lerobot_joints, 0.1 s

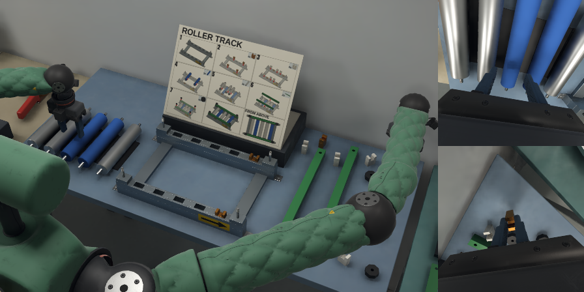R joints 99 49 -111 54 -77 81 -139, 961 -636 64, 1 0 -100, -62 -79 0, 16. L joints 97 69 -97 125 -88 88 -124, 623 344 88, 0 0 -100, 1 -100 0, 57. Torso joints 592. Base. Camera -390 -682 1322, 65 32 -69, 43 -90 -1
{"right_j1.pos": 99.2, "right_j2.pos": 48.7, "right_j3.pos": -110.8, "right_j4.pos": 53.9, "right_j5.pos": -77.1, "right_j6.pos": 81.4, "right_j7.pos": -138.7, "right_grip.pos": 14, "left_j1.pos": 97.1, "left_j2.pos": 69.0, "left_j3.pos": -96.9, "left_j4.pos": 124.5, "left_j5.pos": -88.4, "left_j6.pos": 88.0, "left_j7.pos": -124.2, "left_grip.pos": 52, "t1.pos": 591.8, "forward.pos": 0.0, "left.pos": 0.0, "turn_left.pos": 0.0}

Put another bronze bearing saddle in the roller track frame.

{"right_j1.pos": 102.9, "right_j2.pos": 50.9, "right_j3.pos": -112.6, "right_j4.pos": 63.2, "right_j5.pos": -77.1, "right_j6.pos": 81.8, "right_j7.pos": -128.0, "right_grip.pos": 0, "left_j1.pos": 97.1, "left_j2.pos": 69.0, "left_j3.pos": -96.9, "left_j4.pos": 124.5, "left_j5.pos": -88.4, "left_j6.pos": 88.0, "left_j7.pos": -124.3, "left_grip.pos": 52, "t1.pos": 591.8, "forward.pos": 0.0, "left.pos": 0.0, "turn_left.pos": 0.0}
